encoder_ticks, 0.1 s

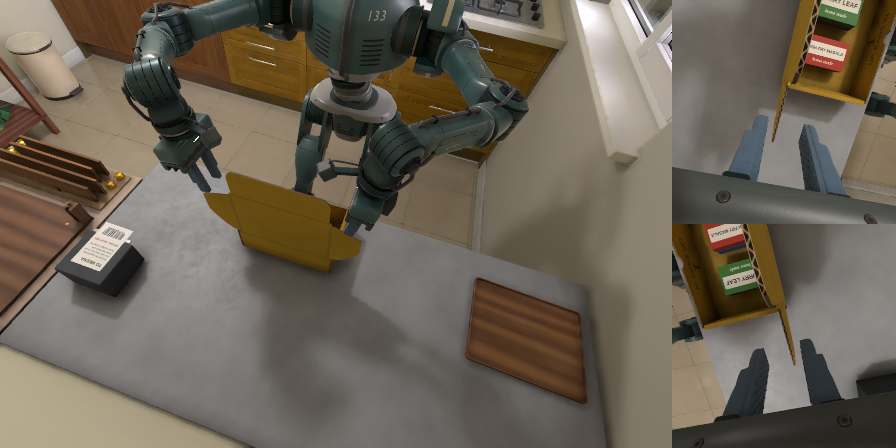R joints 92 27 -77 65 94 -97 -50, 579 -152 254, -1 18 -98, 100 -2 -1, 30. L joints 93 28 -79 66 96 -95 -50, 577 154 255, 0 -18 -98, -100 -1 0, 30. Torso joints 427. Base. Camera 929 189 762, -55 -11 -83, -30 95 8
3090,2352,1170,2782,3118,949,1478,30,3103,2367,1145,2799,3135,964,1479,30,427,0,0,2048

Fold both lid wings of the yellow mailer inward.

3093,2347,1168,2772,3114,949,1468,30,3105,2363,1143,2794,3129,966,1469,30,426,0,0,2048
